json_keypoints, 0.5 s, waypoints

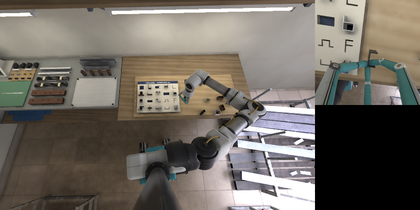R 437 -294 941, 1 -1 -100, -48 -88 0, 2, tips 0 -6 200, 8 5 200, -6 4 199. Base. Camera 32 -19 1975, 36 -5 -93, -14 -99 -1
{"arm": {"points": [435.5, -293.0, 1060.5, 441.8, -284.2, 940.5, 431.2, -303.5, 940.5], "thumb": [0.0, -5.6, 199.8], "index": [7.9, 4.6, 199.6], "middle": [-6.2, 4.2, 199.4]}, "base": [0.0, 0.0, 0.000]}

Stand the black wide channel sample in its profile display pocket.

{"arm": {"points": [416.4, -229.0, 1061.0, 415.4, -218.9, 941.0, 421.7, -237.8, 941.0], "thumb": [0.0, -1.4, 198.5], "index": [2.8, 0.9, 197.6], "middle": [-1.1, 1.2, 197.4]}}
